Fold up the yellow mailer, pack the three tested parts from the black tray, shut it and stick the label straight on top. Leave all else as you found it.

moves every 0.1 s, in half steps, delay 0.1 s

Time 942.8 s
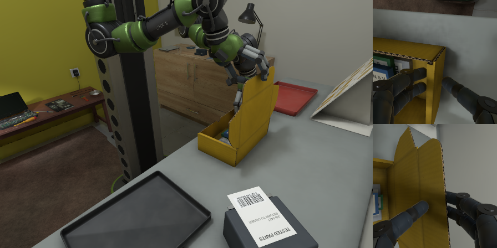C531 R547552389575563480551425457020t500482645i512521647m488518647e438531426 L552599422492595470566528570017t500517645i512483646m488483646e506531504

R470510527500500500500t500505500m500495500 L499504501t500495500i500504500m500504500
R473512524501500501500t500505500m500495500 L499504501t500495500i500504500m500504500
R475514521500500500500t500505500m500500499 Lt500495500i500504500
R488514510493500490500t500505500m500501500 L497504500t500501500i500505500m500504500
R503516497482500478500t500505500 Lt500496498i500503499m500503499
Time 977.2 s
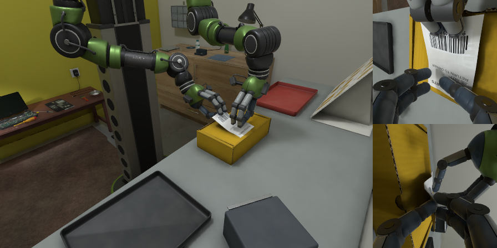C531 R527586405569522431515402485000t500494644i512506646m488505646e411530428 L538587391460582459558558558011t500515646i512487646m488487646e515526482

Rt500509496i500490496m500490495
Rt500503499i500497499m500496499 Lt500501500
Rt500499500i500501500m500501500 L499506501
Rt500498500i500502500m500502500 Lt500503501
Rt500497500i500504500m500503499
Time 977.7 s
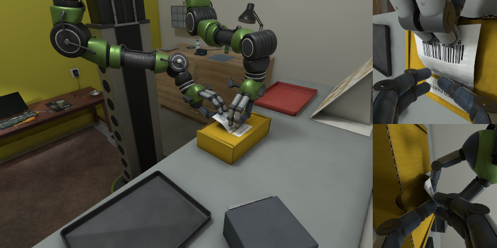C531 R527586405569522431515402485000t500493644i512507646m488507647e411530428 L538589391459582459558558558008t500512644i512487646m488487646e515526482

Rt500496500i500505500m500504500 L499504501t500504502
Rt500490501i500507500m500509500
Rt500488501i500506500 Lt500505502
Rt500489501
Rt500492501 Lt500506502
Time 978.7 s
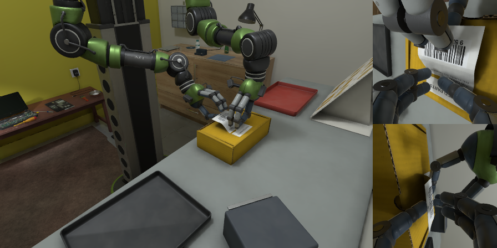C531 R527586405569522431515402485017t500482644i512516647m488516647e410530428 L538589391459582459558558558009t500513645i512487646m488487646e515526482

R451506545 Lt500508503
R439500558t500496501 L499504501
R433486564t500501500 L499494501
R430472558t500505499 L496486504
R436464523501500501500t500506499 L484484518t500507502
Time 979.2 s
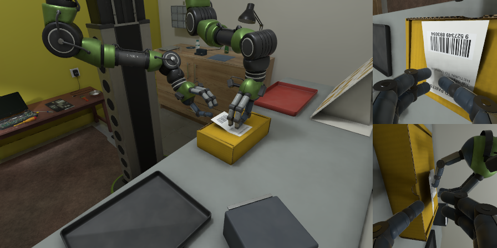C531 R517585415569522431515402485023t500477646i512517647m488516647e404528421 L538588391459582459558558558011t500515646i512487646m488487646e515526482

R440462480504500504500 L470490530
R442462444505502507500 L471506528t500498499
R448462433505500507500 L480522519t500495498
R462474449 L492522509t500494498
R480486471501500501500
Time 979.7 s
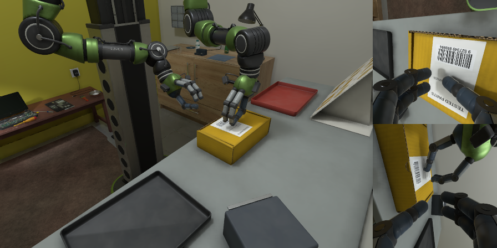C531 R506578411568526432519403482018t500482645i512517647m488516647e393524419 L534588395460582459558558558014t500518647i512487646m488487646e513527487

hold
hold
hold
Lt500503501
R488496489501500501500
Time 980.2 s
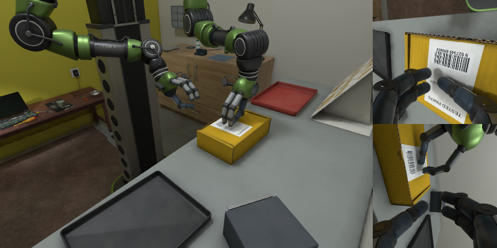C531 R504576407568527432519404481018t500482645i512517647m488516647e389523420 L534589395459582459558558558008t500512645i512487646m488487646e512527487

R473484464503500503500
R458472440506500505500t500492500i500508500m500509500 L500498500t500504501
R450464427506500505500t500484500i500517500m500517500 L500488500t500504502
R446462423507500507500t500481500i500520499m500520500 L492482509t500504502
R446462423505500507500t500486500 L477482522
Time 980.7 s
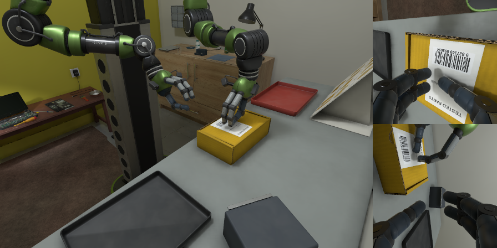C531 R497572398567531433522405478038t500472646i512527647m488527647e378518432 L534588395459582459558558558011t500515646i512487646m488487646e512528487

R455468437503500506500 L472498531t500499499
R472480463i500503500 L477514525
L488524513
hold
L500506500
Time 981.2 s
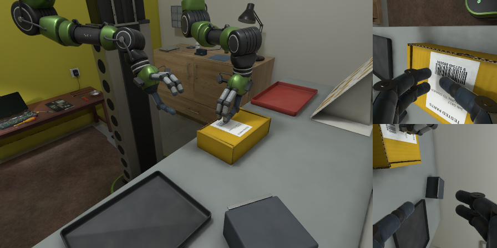C531 R490567388567534434525406476059t500461646i512538646m488537646e377515447 L530589399459582459558558558011t500515645i512487646m488487646e510529492

L500490500
L491482510t500501501
L476484524
L469498531
L477516525
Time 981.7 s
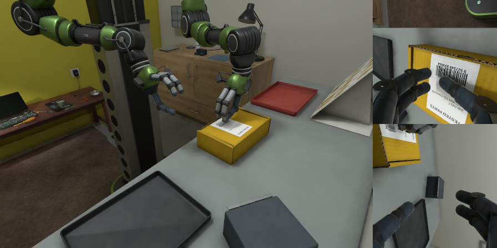C531 R490567388566534434525406476059t500461646i512538646m488537646e377515446 L529587400459582459558558558011t500515646i512487646m488487646e509529493

L488524513
hold
L500494500
L500462500
L518440513
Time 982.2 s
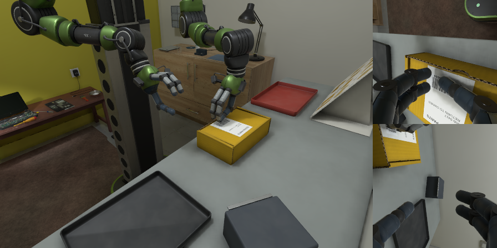C531 R490567388566534434525406476059t500461646i512538646m488537646e377515446 L526589403459582459558558558010t500514645i512487646m488487646e508530496

R499500501 L548436539
L579444565
L597452578
L604454582t500508500i500492500m500492500
L604454582t500517500i500483500m500483500
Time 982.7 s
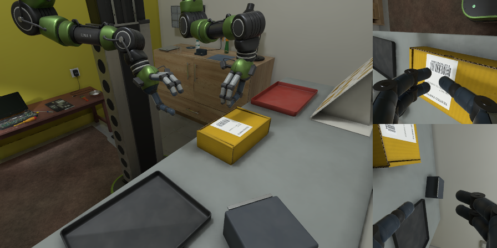C531 R490567388566534434525406476059t500461646i512538646m488537646e377515447 L536578410459582459557558558011t500514646i512487646m488487646e509530499

L604454582t500523500i500477500m500477500
L603454580
L585462567
L556476543
hold
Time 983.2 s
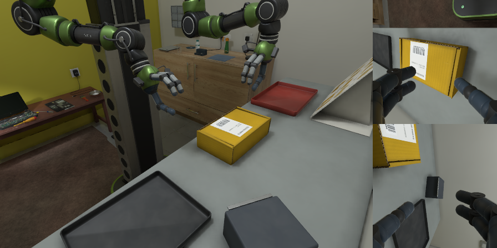C531 R490567388566534434525406476059t500461646i512538646m488537646e377515447 L559568427459581459557558558057t500538646i512463646m488464646e513530501

hold
hold
hold
hold
hold
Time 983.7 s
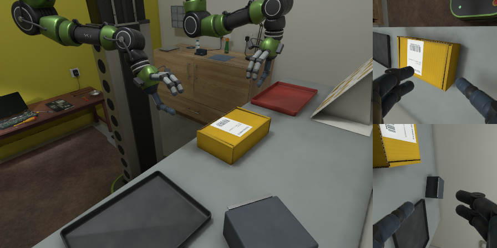C531 R490567388566534434525406476059t500461646i512538646m488537646e377515447 L561567428459582459558558558059t500539646i512463646m488463646e513530500

hold
hold
hold
hold
hold
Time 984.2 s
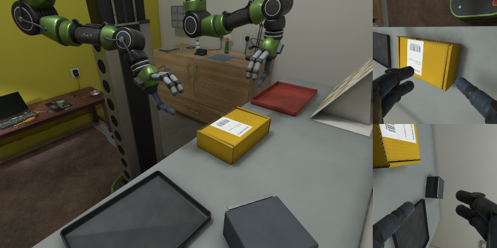C531 R490567388566534434525406476059t500461646i512538646m488537646e377515447 L561567428459582459558558558059t500539646i512463646m488463646e513530500

hold
hold
hold
hold
hold
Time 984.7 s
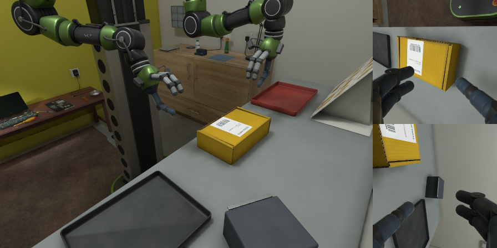C531 R490567388566534434525406476059t500461646i512538646m488537646e377515447 L561567428459582459558558558059t500539646i512463646m488463646e513530500

done
